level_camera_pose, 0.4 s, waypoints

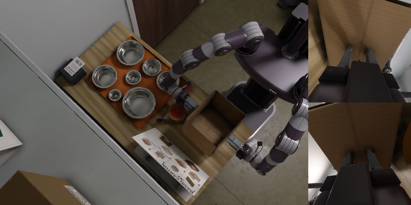R 122 1674 485, 72 1 -70, -9 99 -8, 45. L 297 1675 314, -72 1 70, 7 -99 10, 45. Base. Camera 2649, -6 95 30, 100 7 0
R530919371572501430491599492045 L574919328428501570507401510045 B500500500

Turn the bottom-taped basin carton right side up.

R531926371572498431502600500045 L574926329428500569499400499045
